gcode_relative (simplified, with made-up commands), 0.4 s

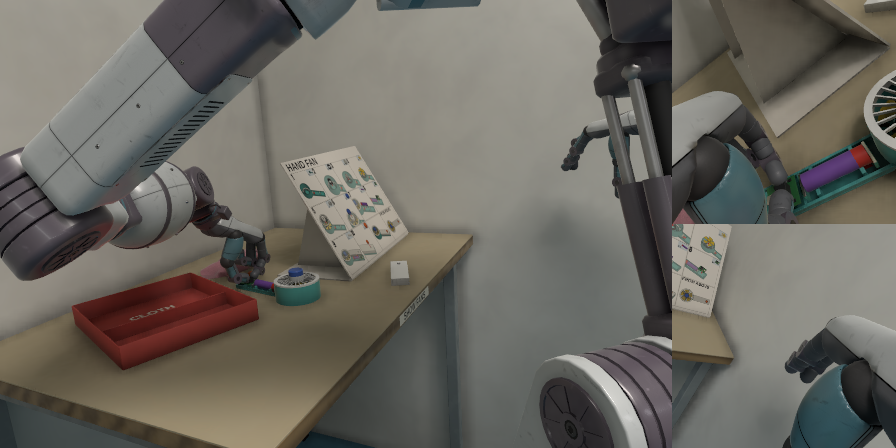R 512 -396 180, 34 5 -94, 93 15 34, 119, tips 21 -14 152, 30 130 154, 6 130 154. L 657 363 15, 1 0 -100, -69 72 -1, 0, tips 24 -44 133, 27 -71 135, 9 -55 79. Base. Camera -432 378 358, 96 -20 -21, -22 -97 -8

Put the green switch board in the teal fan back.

T2 G91 G1 X0.9 Y-0.6 Z-7.4
